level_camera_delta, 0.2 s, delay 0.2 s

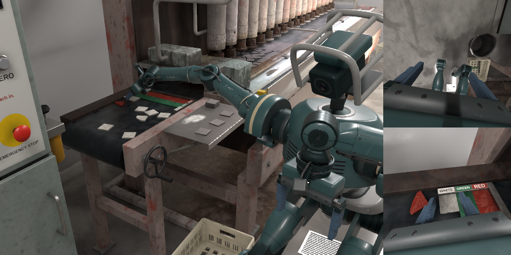R -300 599 1599, -57 63 52, 55 -18 81, 56. L 230 503 574, 0 100 0, -68 0 73, 110. Base. Camera 1433, -1 44 90, 100 2 0

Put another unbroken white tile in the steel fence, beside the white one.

R485490426493495498501 L500500500 B500500500
